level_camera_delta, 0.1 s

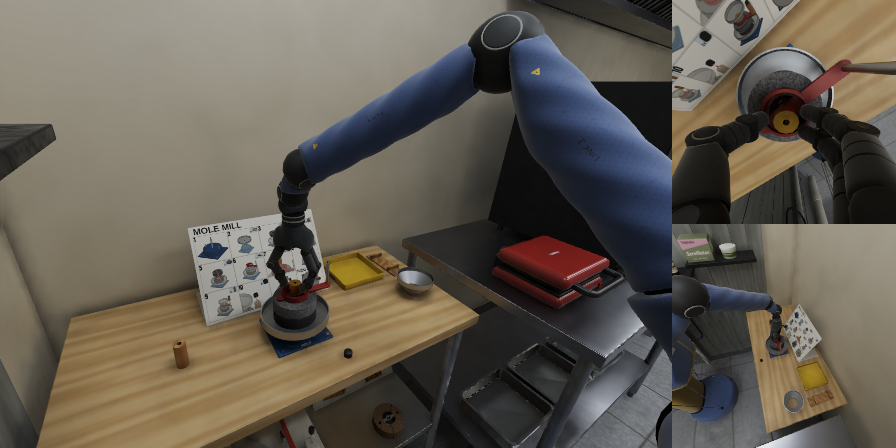R -93 495 743, 1 100 -1, 98 -1 -20, 40, tips 0 -32 177, 15 30 178, -15 30 178. Base. Camera 666, 2 39 92, 100 -5 0

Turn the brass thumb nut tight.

R500500498500450500501t500500500i500501500m500500500 B500500500
